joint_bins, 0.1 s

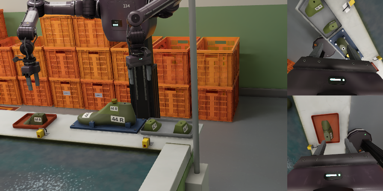R joints 108 65 -125 93 -71 6 22, 474 -403 194, 0 -1 -100, -100 -9 0, 62. L joints 122 38 -132 106 -64 18 -162, 481 211 257, 0 0 -100, 72 -70 0, 80. Torso joints 813. Base. Camera 2093 846 825, -87 -34 -35, -33 94 -7

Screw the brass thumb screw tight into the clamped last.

done
